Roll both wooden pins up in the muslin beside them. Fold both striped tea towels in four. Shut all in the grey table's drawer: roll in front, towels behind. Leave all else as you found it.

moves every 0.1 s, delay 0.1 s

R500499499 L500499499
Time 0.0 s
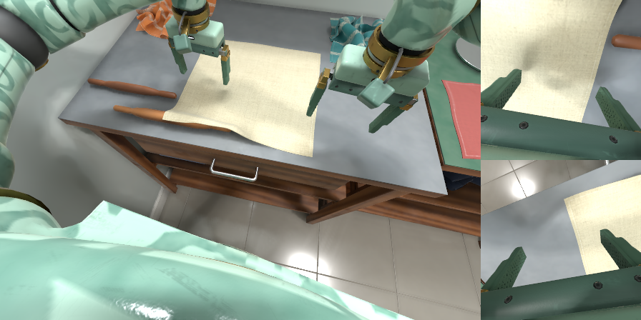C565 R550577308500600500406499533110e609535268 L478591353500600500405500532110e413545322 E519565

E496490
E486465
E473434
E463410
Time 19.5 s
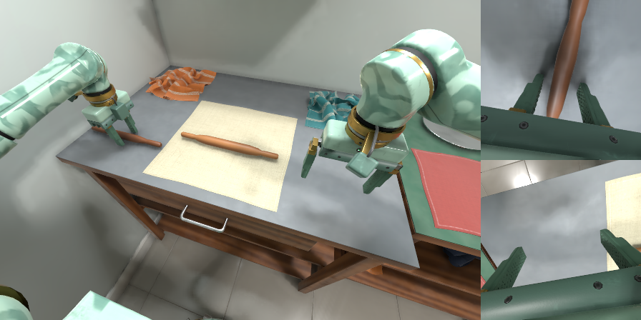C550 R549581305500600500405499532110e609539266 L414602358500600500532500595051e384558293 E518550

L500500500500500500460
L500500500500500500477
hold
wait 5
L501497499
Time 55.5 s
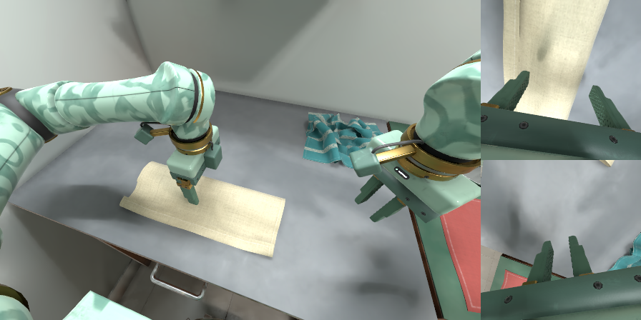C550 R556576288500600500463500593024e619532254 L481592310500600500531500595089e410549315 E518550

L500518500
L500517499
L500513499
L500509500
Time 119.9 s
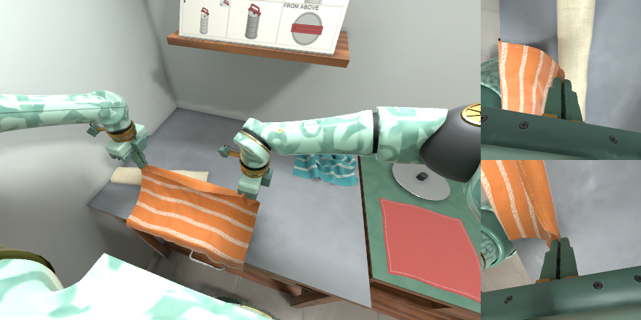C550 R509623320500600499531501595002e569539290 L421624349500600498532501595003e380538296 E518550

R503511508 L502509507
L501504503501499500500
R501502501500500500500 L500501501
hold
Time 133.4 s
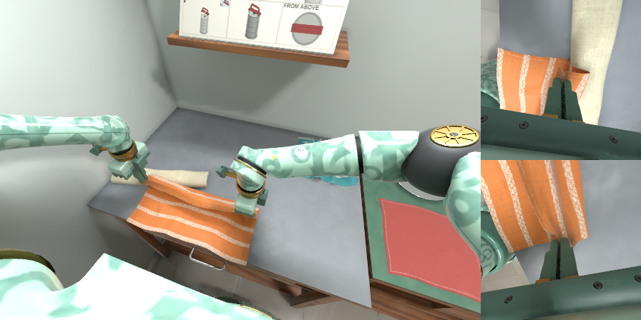C550 R506634312500600500531501595002e567547289 L418636341500600499531501595003e379542294 E518550

R495510483 L494510483
R495512483 L494512483
R495514483 L494513483
R495514484 L494514484
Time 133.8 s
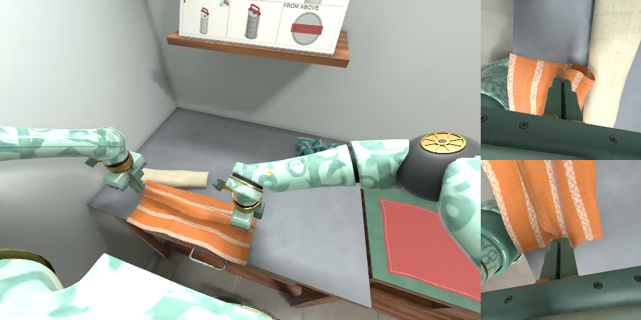C550 R504639305500600499531501595002e566550289 L416640334500600499531501595003e377543290 E518550

R496513485 L494513485
R496512486 L495512486
R497510490 L496510489
R499507493 L497507493
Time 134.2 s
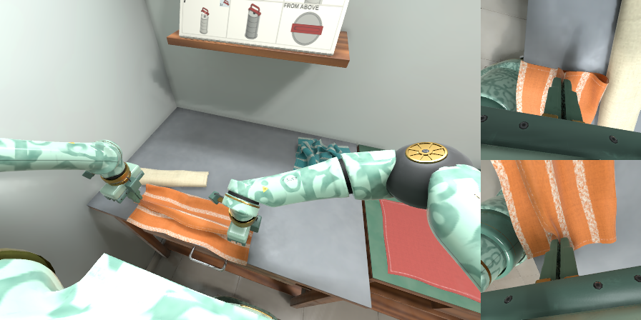C550 R502644299499600499531501595002e565554289 L414646328500600499531501595003e375544288 E518550

R500503497
hold
hold
R500502496 L500501498
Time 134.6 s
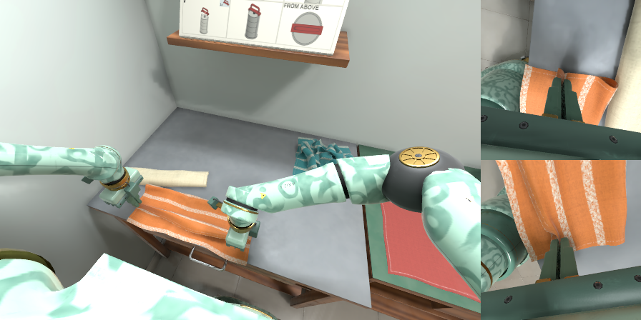C550 R501646297499600499531501595002e564555288 L414648326500600499531501595003e375544288 E518550

R500504492 L500504495
R499506487 L500506493
R499507484 L500507491
R499507485 L501506492
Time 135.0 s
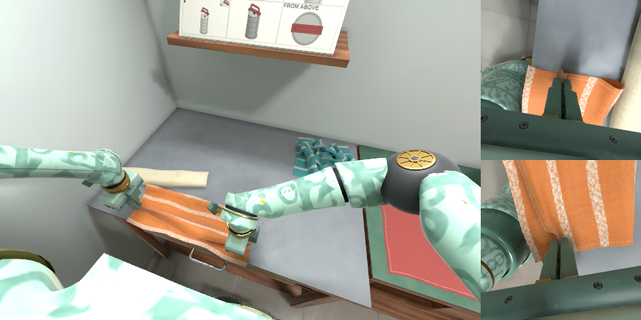C550 R501648293499600499531501595002e564556288 L414649324500600499531501595003e375545288 E518550

R500506489 L501505493
R500503494
hold
hold
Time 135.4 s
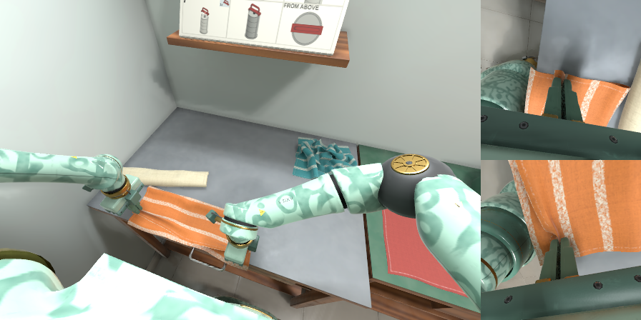C550 R500650290499600499531501595002e563558288 L414651321500600499531501595003e375545288 E518550

hold
R500500497500500500540 L498500497500500500540
R499500494500500500540 L498500494500500500540
R498500492500500500536 L498500492500500500533
R497499493 L498499493
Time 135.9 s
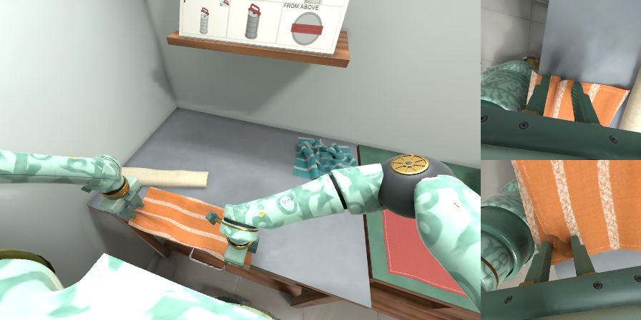C550 R500650289499600499531501595042e563558287 L413651320500600499531501595043e375545287 E518550

hold
R500500498
hold
hold
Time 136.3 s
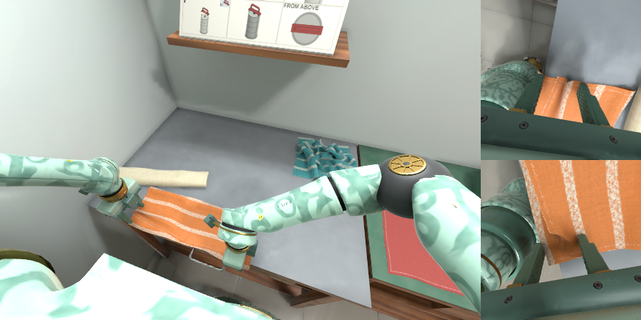C550 R500650287500600499531501595050e563558288 L413651319500600499531501595050e374545285 E518550

R500499500
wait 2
R500500500
hold
R500499500 L500499499
R502494500 L501495500
R504489501 L501490501
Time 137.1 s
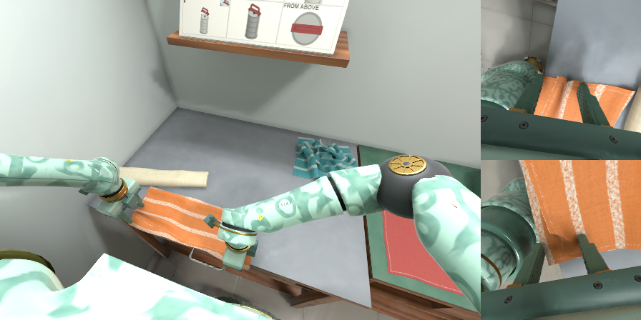C550 R500650287500600499531501595050e563558287 L413651319500600499531501595050e374545285 E518550

R505487502 L501487502
R504487502 L501487501
R502492501 L501492501
hold
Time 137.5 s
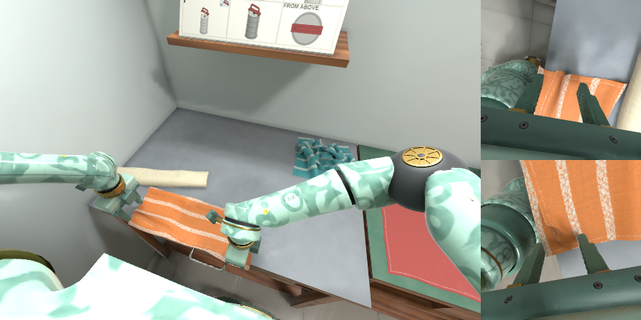C550 R501645288499600499531501595050e565555288 L413646319500600499531501595050e373544283 E518550

hold
hold
R502500501501500500468 L501500501501500500466
R504501502 L501501503
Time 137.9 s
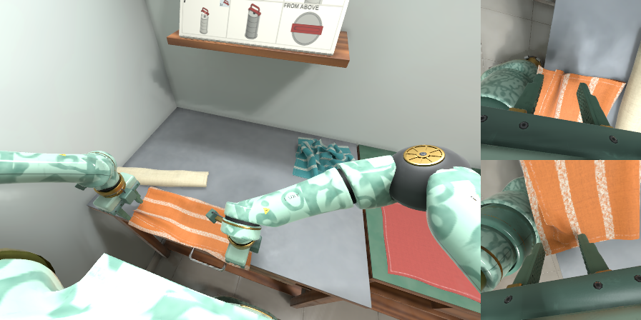C550 R501645288499600499531501595050e565554288 L413646320500600499531501595050e373544283 E518550

R505502503 L501502504
R504503503 L501503504
R502505502500500499500 L501505502
R501508500 L501507500
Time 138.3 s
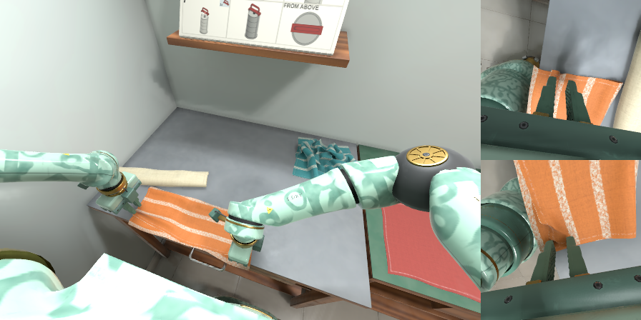C550 R503646289500600500531500595018e566554288 L414647321500600500531500595016e374544284 E518550

R500510499 L500509500
R500511500 L500510500
R500509500 L500509500
R500507500 L500506500
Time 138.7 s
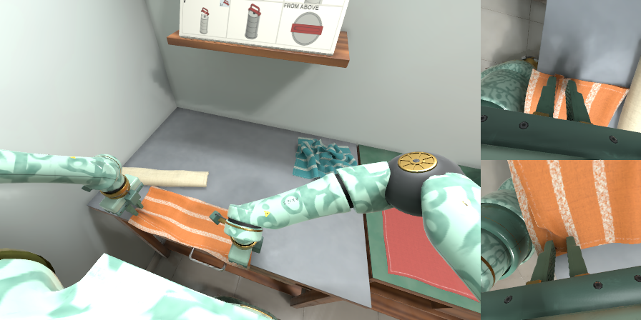C550 R503650289500600500531500595018e565557288 L414651321500600500531500595016e375545287 E518550

L500503500
hold
hold
hold
hold
